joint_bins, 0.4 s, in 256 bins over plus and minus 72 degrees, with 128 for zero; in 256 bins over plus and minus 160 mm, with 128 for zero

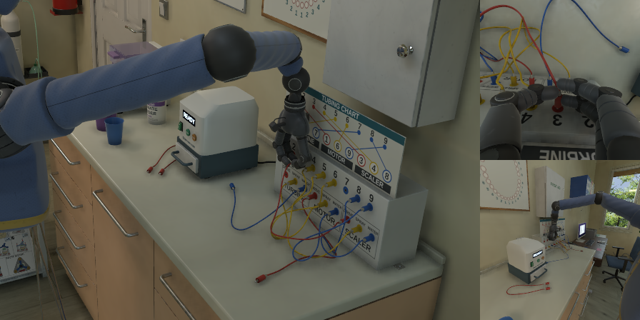R joints 118 29 -120 92 -71 21 49, 860 -179 1062, 6 1 -100, -21 98 0, 0, tips 0 -13 159, 15 4 160, -15 12 160. Torso joints 686. Base. Camera 79 -1747 1909, 33 84 -44, 94 -34 5

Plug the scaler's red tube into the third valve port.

128 128 128 127 128 128 128 0 128 126 130 128 130 129 128 129 129 128 128 128 128
